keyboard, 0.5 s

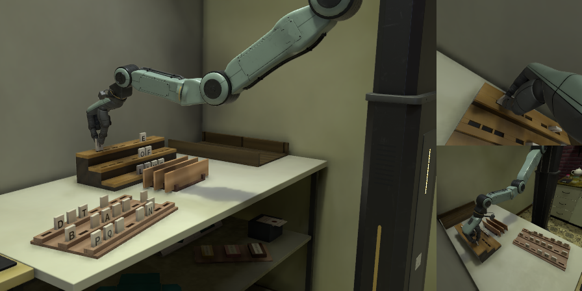R -411 324 1662, -4 100 4, -79 -6 62, 0, tips 20 44 148, 22 67 150, 8 53 78, -13 50 69. Base. Camera 477, 0 20 98, 100 -1 0

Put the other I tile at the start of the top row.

> a1 f7
